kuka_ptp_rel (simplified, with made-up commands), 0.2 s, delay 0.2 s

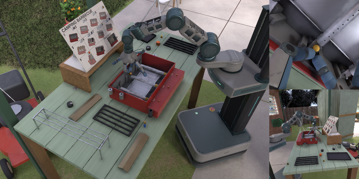R joints 13 9 46 77 0 57 -65, 662 -208 108, 0 1 -100, 73 69 0, 0, tips 0 -11 154, 120 0 141, 0 8 153, -121 0 141. Torso joints 586. Base. Camera 951 957 1167, -19 -67 -72, -96 28 -1

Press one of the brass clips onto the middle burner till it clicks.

GRIP(3.3)
SET_thumb({thumb_x 0.0, thumb_y 1.6, thumb_z 0.6})
SET_middle({middle_x 0.0, middle_y -1.9, middle_z 0.5})
